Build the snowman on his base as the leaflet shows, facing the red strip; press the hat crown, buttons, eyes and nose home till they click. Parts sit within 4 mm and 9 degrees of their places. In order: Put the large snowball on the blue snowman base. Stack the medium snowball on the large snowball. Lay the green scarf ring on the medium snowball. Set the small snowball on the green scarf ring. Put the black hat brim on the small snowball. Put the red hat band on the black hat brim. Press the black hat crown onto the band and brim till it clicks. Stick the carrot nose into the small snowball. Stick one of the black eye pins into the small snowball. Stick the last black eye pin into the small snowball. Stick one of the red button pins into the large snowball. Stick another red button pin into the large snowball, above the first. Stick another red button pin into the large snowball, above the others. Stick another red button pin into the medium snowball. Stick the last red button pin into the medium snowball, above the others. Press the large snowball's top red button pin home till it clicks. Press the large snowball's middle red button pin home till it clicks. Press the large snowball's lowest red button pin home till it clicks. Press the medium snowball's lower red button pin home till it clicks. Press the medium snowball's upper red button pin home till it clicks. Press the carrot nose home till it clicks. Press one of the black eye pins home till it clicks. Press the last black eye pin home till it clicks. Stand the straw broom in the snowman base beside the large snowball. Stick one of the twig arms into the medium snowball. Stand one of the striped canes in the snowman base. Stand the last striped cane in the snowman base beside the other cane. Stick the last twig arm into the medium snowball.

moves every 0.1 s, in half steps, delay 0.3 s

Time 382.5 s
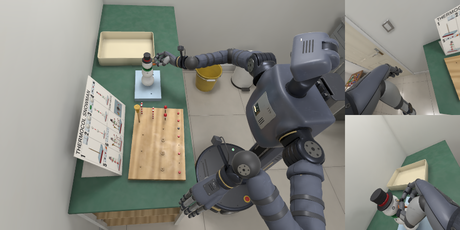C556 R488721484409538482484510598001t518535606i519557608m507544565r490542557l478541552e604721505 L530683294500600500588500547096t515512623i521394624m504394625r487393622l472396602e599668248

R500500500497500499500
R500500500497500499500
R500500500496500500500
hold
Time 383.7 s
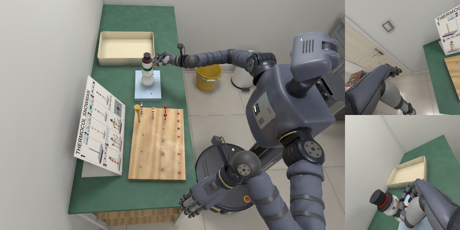C556 R488721484410537479484517597001t518535606i519557608m507544565r490542557l478541552e604722504 L530683294500600500588500547096t515512623i521394624m504394625r487393622l472396602e599668248

R500500500497500499500
R500500500497500499500
R500498500496500500500
hold
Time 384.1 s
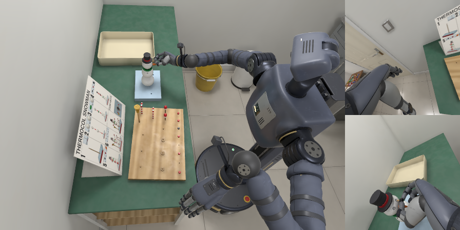C556 R488721484410537478484519597001t518535606i519557608m507544565r490542557l478541552e604722504 L530683294500600500588500547096t515512623i521394624m504394625r487393622l472396602e599668248

R502500499497500499500
R500502500497500499500
R500500500496500500500
hold
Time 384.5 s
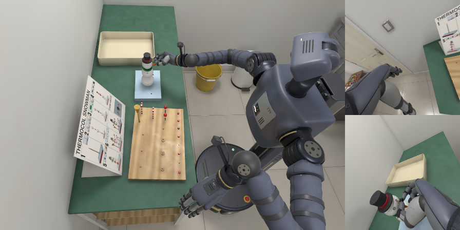C556 R488721484410536477485522596001t518535606i519557608m507544565r490542557l478541552e604722504 L530683294500600500588500547096t515512623i521394624m504394625r487393622l472396602e599668248

R500500500498500501500
R500500500497500499500
R500500500496500500500t499502499i500496499
hold
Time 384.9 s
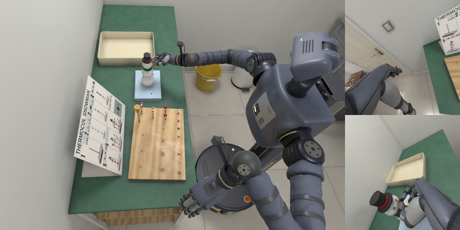C556 R488721484410536476485524596001t518535606i519557608m507544565r490542557l478541552e604722504 L530683294500600500588500547096t515512623i521394624m504394625r487393622l472396602e599668248

R500500500497500499500
R501500502497500499500e502492506
R501500502496500500500
R502500499
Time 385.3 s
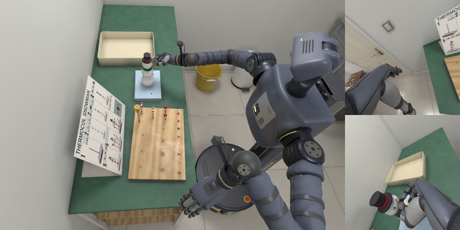C556 R488721484410536476485526595001t518535606i518557608m507544565r490542557l478541552e604722504 L530683294500600500588500547096t515512623i521394624m504394625r487393622l472396602e599668248

hold
R500500500497500499500
R500500500496500500500
hold
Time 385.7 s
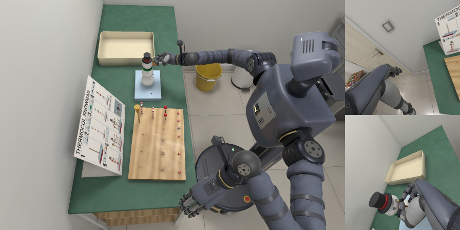C556 R488721484410536475485529595001t517535606i518557609m507544565r490542557l478541552e604721505 L530683294500600500588500547096t515512623i521394624m504394625r487393622l472396602e600667248

R500500500496500500500
hold
hold
R500500500497500499500
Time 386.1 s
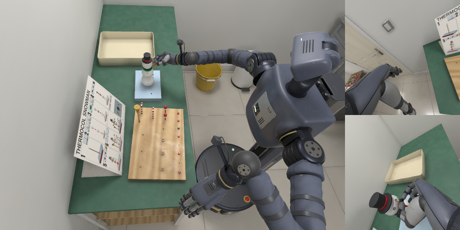C556 R488721484410535474485531594001t517535606i518557609m507544565r490542557l478541552e604721504 L530683294500600500588500547096t515512623i521394624m504394625r487393622l472396602e600667248

R500500500496500500500
R497500499
R495500498
R493500499
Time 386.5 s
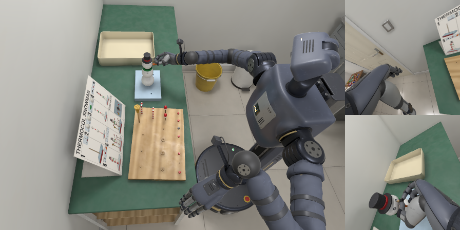C556 R488721484410535473485533593001t517535606i518557609m507544565r490542557l478541552e604722504 L530683294500600500588500547096t515512623i521394624m504394625r487393622l472396602e600667248

R491500499
hold
hold
hold
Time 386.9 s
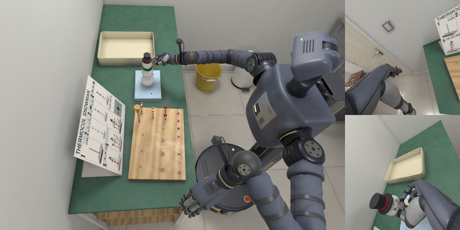C556 R488721484410535473485534593001t517535605i518557608m507544565r490542557l478541552e603722504 L530683294500600500588500547096t515512623i521394624m504394625r487393622l472396602e599667248

hold
hold
R504500499
R513500499
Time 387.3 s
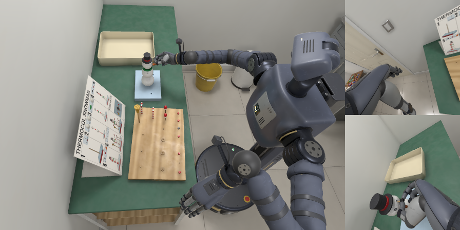C556 R487721484410535473485534593001t517535605i518557608m507544565r490542557l478541552e603722504 L530683294500600500588500547096t515512623i521394624m504394625r487393622l472396602e599667248

R518500501i501495497
R520500503e519492510
hold
R504500500
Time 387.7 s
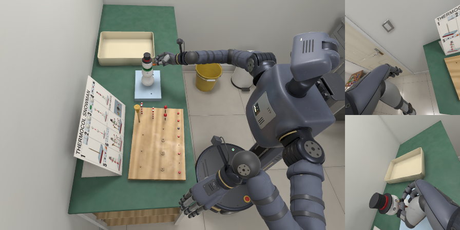C556 R489721484410535473485534593001t517535606i518557609m507544565r490542557l478541552e604722504 L530684294500600500588500547096t515512623i521394624m504394625r487393622l472396602e600667248

hold
hold
hold
hold
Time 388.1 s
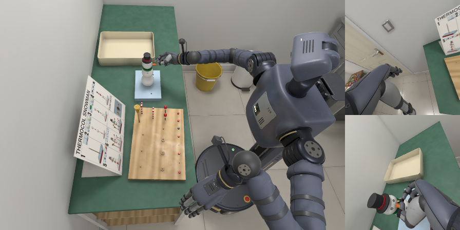C556 R491721484410535473485534593001t517535606i518557608m507544565r490542557l478541552e607721505 L530683294500600500588500547096t515512623i521394624m504394625r487393622l472396602e600668248

R500500500501502502500
R497500499500506504500
R495500498500508504500e493522481
R495498498500508506500e492530475
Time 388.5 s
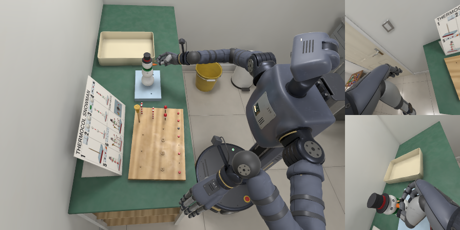C556 R491721484410535473485534593001t517535606i518557608m507544565r490542557l478541552e607721505 L530683294500600500588500547096t515512623i521394624m504394625r487393622l472396602e599668248

R495498498500508506500e491534471
R495500498498508505500
R495498498498508505500e491522478
R497500499500506504500
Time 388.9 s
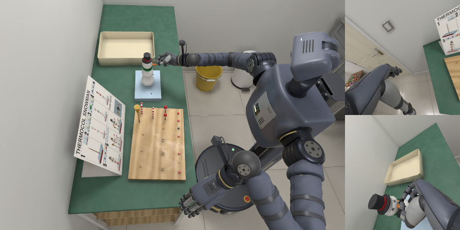C556 R490721484408531478489533594001t517535606i518557608m507544565r490542557l478541552e606725502 L530684294500600500588500547096t515512623i521394624m504394625r487393622l472396602e599667248

hold
hold
hold
hold
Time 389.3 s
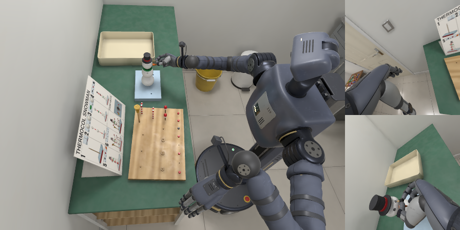C556 R489721484406528482492534594001t517535606i518557608m507544565r490542557l478541552e604730497 L530683294500600500588500547096t515512623i521394624m504394625r487393622l472396602e599667248

hold
R497500499
R496500500
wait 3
R498500501
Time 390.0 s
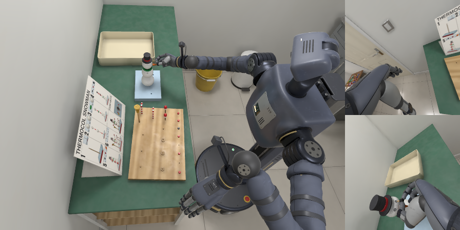C556 R489721484406528482492534594001t517535606i518557608m507544565r490542557l478541552e603730497 L530683294500600500588500547096t515512623i521394624m504394625r487393622l472396602e599667248

hold
R497498499
hold
R500500500
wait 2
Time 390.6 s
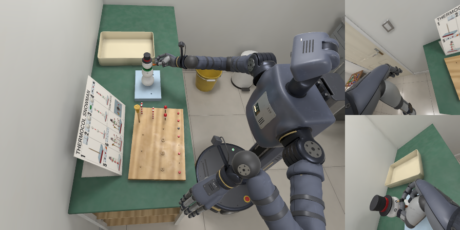C556 R488721484406528482492534594001t517535606i518557608m507544565r490542557l478541552e603730497 L530683294500600500588500547096t515512623i521394624m504394625r487393622l472396602e599667248

hold
R498500501
hold
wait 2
R500500500
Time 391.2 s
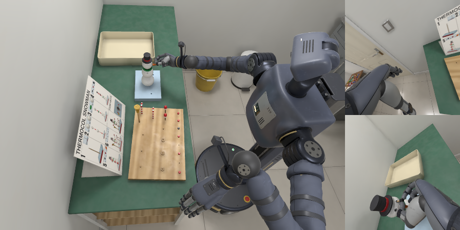C556 R488721484406528482492534594001t517535606i518557608m507544565r490542557l478541552e603730497 L530683294500600500588500547096t515512623i521394624m504394625r487393622l472396602e599667248

hold
hold
R497500499
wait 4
R497500499
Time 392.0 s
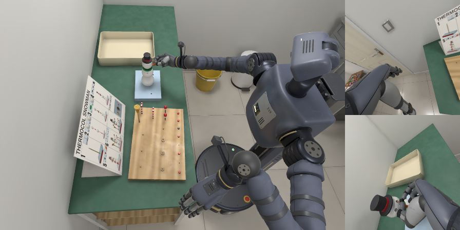C556 R487721484406528482492534594001t517535606i518557608m507544565r490542557l478541552e602731497 L530683294500600500588500547096t515512623i521394624m504394625r487393622l472396602e599667248

hold
R497500499
hold
hold
hold
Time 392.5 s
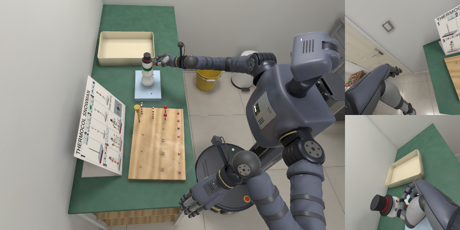C556 R487721484406528482492534594001t517535606i519557608m507544565r490542557l478541552e602731496 L530683294500600500588500547096t515512623i521394624m504394625r487393622l472396602e599667248

hold
R498498501
R496498501
hold
hold
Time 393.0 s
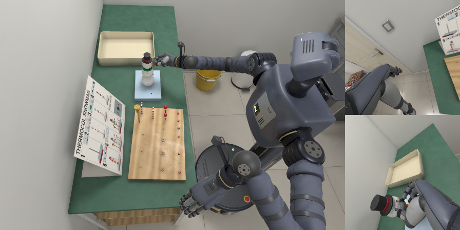C556 R487721484406528482492534594001t517535606i519557608m507544565r490542557l478541552e602731496 L530683294500600500588500547096t515512623i521394624m504394625r487393622l472396602e599667248

hold
hold
R496500500
hold
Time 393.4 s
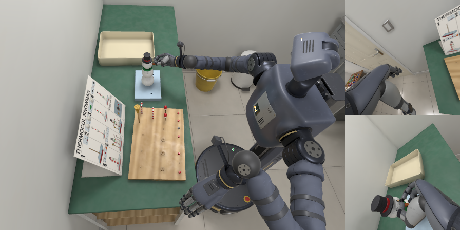C556 R487721484406528482492534594001t517534606i519556608m507544565r490542557l478541552e602731496 L530683294500600500588500547096t515512623i521394624m504394625r487393622l472396602e599667248

hold
hold
hold
hold
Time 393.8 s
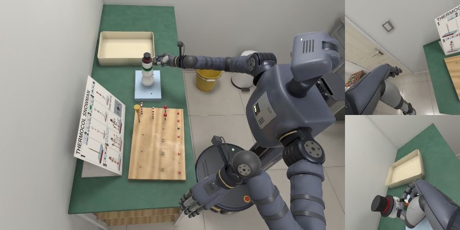C556 R486721484406528482492534594001t517534606i519556607m507544565r490542557l478541552e601731496 L530683294500600500588500547096t515512623i521394624m504394625r487393622l472396602e599667248

hold
hold
R500500500
R503500501
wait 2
R500500500
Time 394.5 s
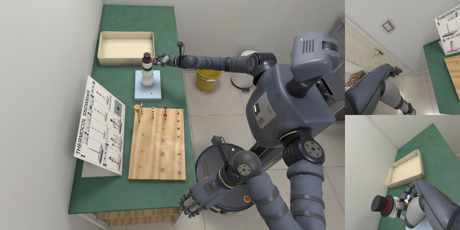C556 R487721484406528482492534594001t517534606i519556608m507544565r490542557l478541552e601731496 L530683294500600500588500547096t515512623i521394624m504394625r487393622l472396602e599667248

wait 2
R501500502500496500500
R500500504500490500500
R500500504500486500500
R500500504500486500500
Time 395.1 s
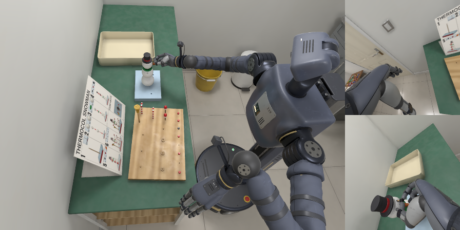C556 R487721484406528482492534594001t517534606i519556608m507544565r490542557l478541552e602731496 L530683294500600500588500547096t515512623i521394624m504394625r487393622l472396602e599667248

R498500505500486500500
R498500505500486500500
R498500505500486500500e514478520
R498500505500488500500
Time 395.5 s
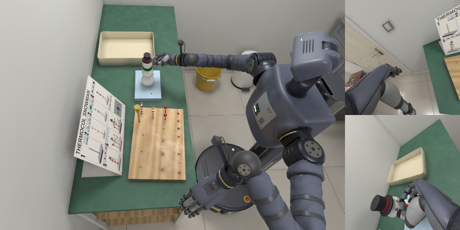C556 R487721484408528474484534593001t517534606i519556608m507544565r490542557l478541552e605728499 L530683294500600500588500547096t515512623i521394624m504394625r487393622l472396602e599667248

R499500503
hold
hold
hold
